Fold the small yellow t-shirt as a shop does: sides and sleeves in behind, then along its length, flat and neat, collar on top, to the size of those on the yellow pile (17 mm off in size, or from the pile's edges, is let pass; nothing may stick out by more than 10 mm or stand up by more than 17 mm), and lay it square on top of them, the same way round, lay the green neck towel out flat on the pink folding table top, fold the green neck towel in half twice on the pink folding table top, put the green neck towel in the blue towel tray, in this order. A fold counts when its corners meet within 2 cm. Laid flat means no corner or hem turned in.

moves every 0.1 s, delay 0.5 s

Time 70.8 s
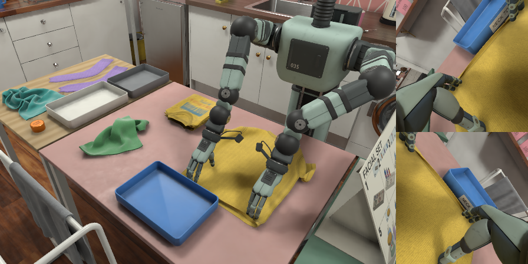C536 R506680438499600498437498423081t513489603i518589604m503594605r489590602e540581504 L547681404499600498564502577081t513512603i518411604m504407605r489410602e620594434

R499500500t499502501m500498501 L495500495e494509501
L496500495500499500500m500501500
L496499496
R500499501 L497499497
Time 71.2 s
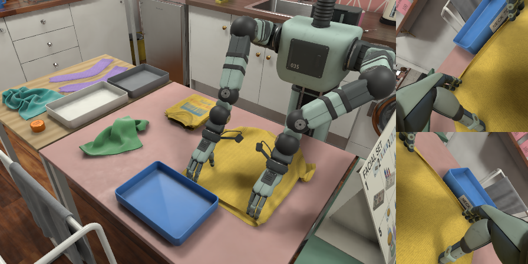C536 R505680438499600498437498423081t513489603i518589604m503590605r489590602e540581504 L546681404499600499564502577081t513511603i518411604m504409605r489410602e620594434

L497499497
Rt500503501i500497501m501496500r500498500 L498499497m500501500
R501496501t500501501i500499501m501498500r500499500 L499497499t500497501i500502501m500502501r500503500
R501492502t500504501i500498501m500496499r500497500 L499494500t500492502i500505502m500503501r500507500
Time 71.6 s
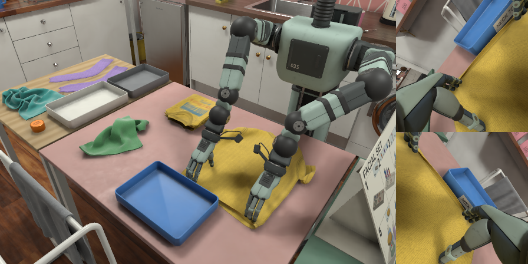C536 R505680437499600498437498423081t512490603i518589604m503589606r489590602e540582504 L544681401499600499563502577081t513510603i518411604m504410605r489410602e619596434

R502489502t500502501i500498501 L499490500t500481504i500511503m500506501
R502485503m499500500r500500499 L500487500t501467502i499519503m500512500r500506500
R502484504t500502500i500496500m500498500r500498500 L501487501t501463499i499520502m500513500r500504500
R502486504t500508501i500496501m500497500r500495500 L502487502t500512498i500491498m500498500r500500499
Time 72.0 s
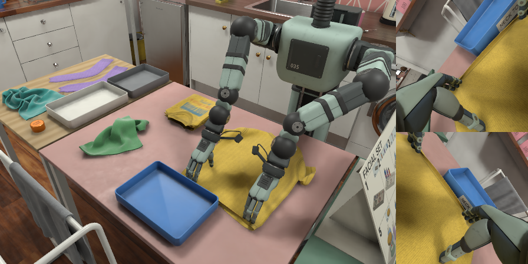C536 R505680437499600498437498423081t512492604i518588604m504587606r489588602e540581504 L543680400499600499563502577081t513510603i518411604m504412605r489411602e618597435

R502487505t500501500i500501500m500498500r500498500 L503487502t499521498i501486497m500497500r500501500
R502487507t500502500i500499500m500496501r500496500 L505487503t499521498i501492497m499500500r500505500
R502487508t500502499i500496499m500494500r500495500 L506487504t500497497i500510498m500512499r500513500
R502487509i500496500m500495500 L508487505t500497499i500504500m500505500r500504500
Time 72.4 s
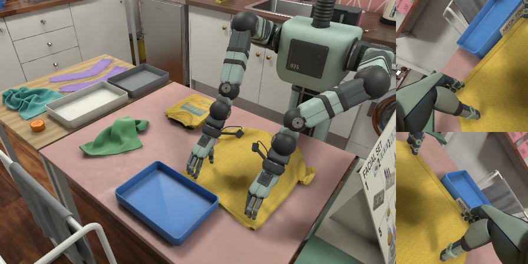C536 R506675438499600498437498423079t512494605i518586605m503585605r489587602e540578505 L543676399499600499563502577050t513487607i517428608m504420606r489418602e618595435

R502487510t500503500i500495500m500496500r500495500 L509487505501500499500t500494500i500501500m500503499
R502487511501500499500t500505500i500495500m500495500r500495500 L510486506t500502500i500499500m500500499r500500501
R501487512t500505500i500491500m500495500r500495500 L511485507t500498500i500500499m500505500r500505500
R501487513i500490500m500495500r500495500 L513485508t500498499i500501499r500505500
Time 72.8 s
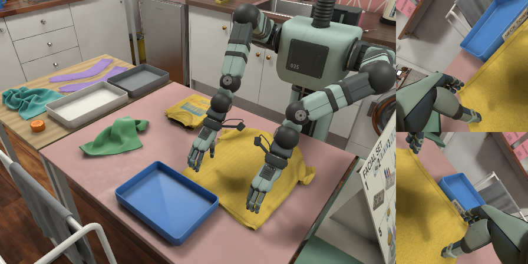C536 R506670440499600498437498423072t513498605i518583606m503581605r489583602e541572507 L544671400499600499563502577063t513498606i518423606m503421606r489421602e620591435

R501487515t500506500i500489500m500494500r500493500 L515485508t500494499i500504499m500505500r500504500
R502487516501500500500t500508500i500496500r500495500 L515484509t500497500i500505500m500505500r500505500
R501490512t500504500i500496500m500495500r500495500 L511488507501500499500t500496500i500505500m500505500r500505500
Rt500504500i500497500m500495500r500495500 L505494503t500496500i500505500r500505500
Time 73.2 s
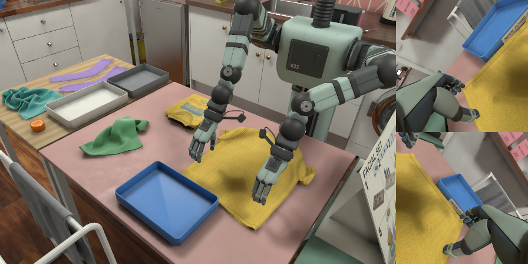C536 R507664444499600499436499423060t513503605i518577606m503575605r489576602e542566511 L548665402499600500563501577053t513493605i517427606m504427605r489426602e624586434

R500499502500500499500t500504500r500495500 Lt500496500i500503500m500501500
Rm500497500 Lt501486498i500508499m500504499
Rt500508499i500495499m500498499 Lt499500500i500501500m500501500
R501499501t501516497i500491498m500495499 Lt500495499i500504500m500502500
